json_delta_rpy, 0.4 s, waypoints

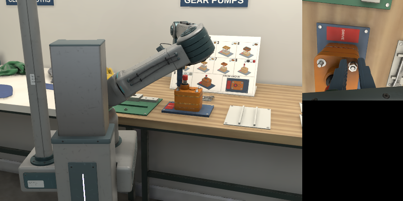R 374 -305 104, 0 0 -100, 99 -12 0, 18. Camera -1068 -212 492, 95 2 -31, 2 -100 -1

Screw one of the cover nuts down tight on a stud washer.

{"arm": {"position": {"x": 4.2, "y": -2.2, "z": -0.5}, "rotation": {"roll": 0.0, "pitch": 0.0, "yaw": -41.1}, "grip": 0.00}}
